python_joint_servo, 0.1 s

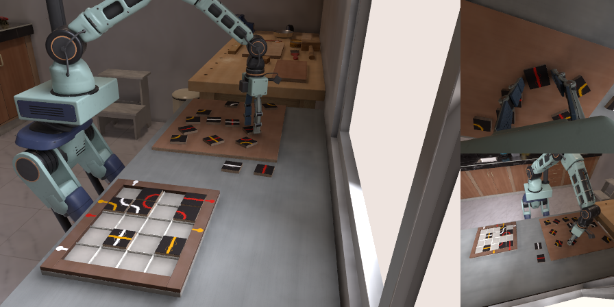R joints -23 54 -7 76 7 51 -17, 599 190 41, -1 0 -100, 52 -86 0, 70. Torso joints 356. Base. Camera 761 -1087 573, -17 88 -45, 98 19 2
arm.servo_j([-0.393, 0.938, -0.117, 1.322, 0.121, 0.899, -0.298])
arm.gripper.move(0.070)
torso.move(0.356)
base.move(0.000, 0.000, 0.000)

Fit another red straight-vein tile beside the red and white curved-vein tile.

arm.servo_j([-0.392, 0.943, -0.116, 1.319, 0.121, 0.895, -0.299])
